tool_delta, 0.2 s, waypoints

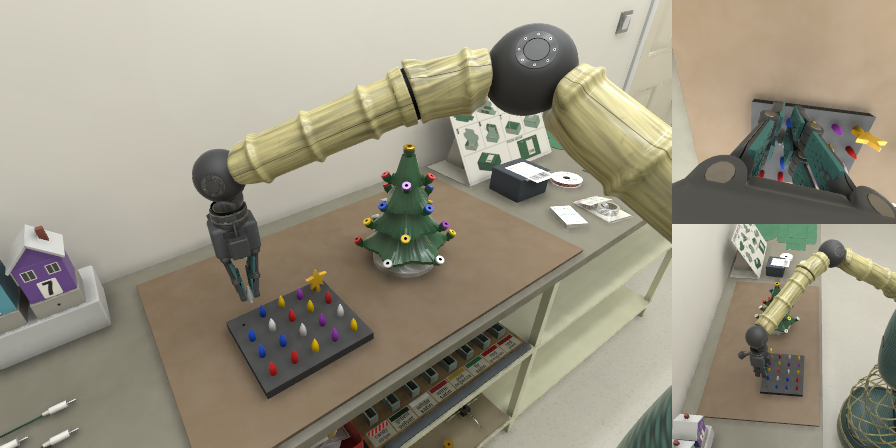R -200 510 585, 2 100 -3, 92 -1 40, 11. Base. Camera 1466, -3 54 84, 100 5 0

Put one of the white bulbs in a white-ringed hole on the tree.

R522543482499493500489 B500500500
